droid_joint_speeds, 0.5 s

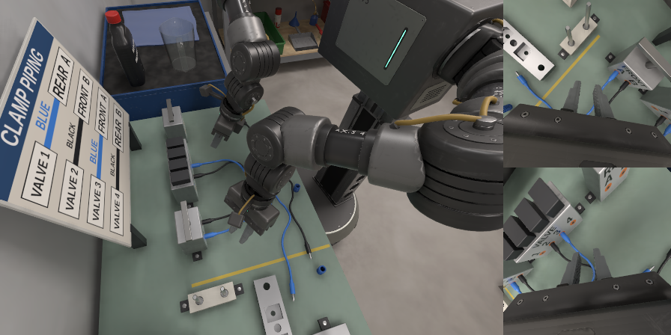R joints 105 -3 -119 96 -72 -7 49, 553 -59 108, 35 -17 -92, -64 -76 -10, 24. L joints 103 24 -118 97 -66 -14 1, 618 228 111, 37 12 -92, 31 -95 0, 24. Torso joints 795. Camera 700 405 680, -28 -48 -83, -89 46 4

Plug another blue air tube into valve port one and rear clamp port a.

[0.18, -0.22, -0.14, 0.20, 0.03, 0.49, 1.12, 0.78, 0.11, 0.05, -0.17, 0.19, -0.22, 0.10, 1.02, 0.78, 0.000]
